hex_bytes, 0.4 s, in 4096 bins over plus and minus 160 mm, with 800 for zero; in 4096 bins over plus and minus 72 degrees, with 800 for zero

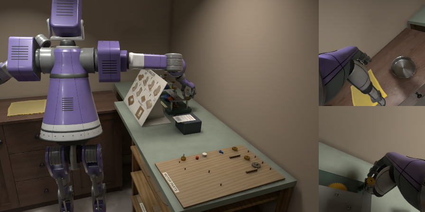R 211 616 1610, -1 100 1, 99 1 11, 19, tips 15 31 123, 24 65 125, 6 65 124, -10 41 60. L -672 480 1653, 0 100 0, 18 0 -98, 96, tips 15 12 123, 21 -106 124, 4 -106 125, -13 -107 122. Base. Camera 725, 2 39 92, 100 -4 0

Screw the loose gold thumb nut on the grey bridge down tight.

8057FC80A8037FCCC3F5980380E7FC80080080080080F8088008107E0800800800800800800000800800800800800800800800800800800800800800800
